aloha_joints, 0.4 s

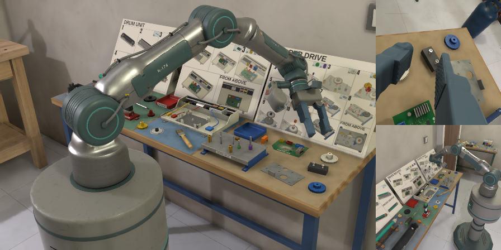R joints 37 62 64 -46 85 -56, 422 -517 106, -70 -38 -61, -55 82 13, 35. Torso joints 219. Base. Camera -778 -559 741, 83 31 -46, 33 -94 -6
[0.643, 1.087, 1.118, -0.809, 1.480, -0.979, 0.39, 0.219, 0.000, 0.000, 0.000]

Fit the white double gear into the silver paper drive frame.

[0.660, 1.085, 1.253, -1.076, 1.193, -1.061, 0.39, 0.219, 0.000, 0.000, 0.000]
